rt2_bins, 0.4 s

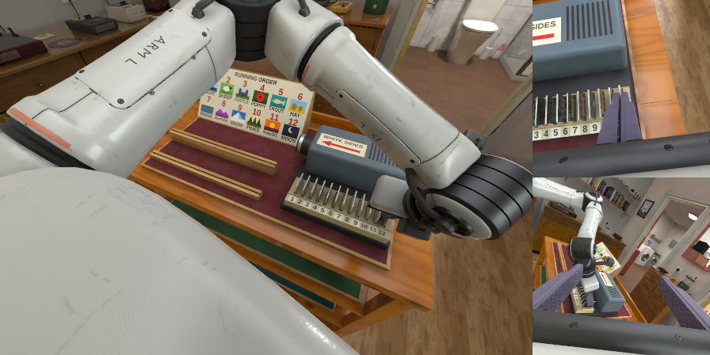R 379 -229 356, 37 92 -7, 86 -32 41, 128. L 479 2 84, 51 12 -85, 23 -97 0, 1. Base. Head 39 49. Camera 131 49 466, 51 41 -75, 63 -78 0

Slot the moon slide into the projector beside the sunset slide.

0 128 128 128 128 128 128 0 128 128 126 128 128 128 225 128 128 128 128 128
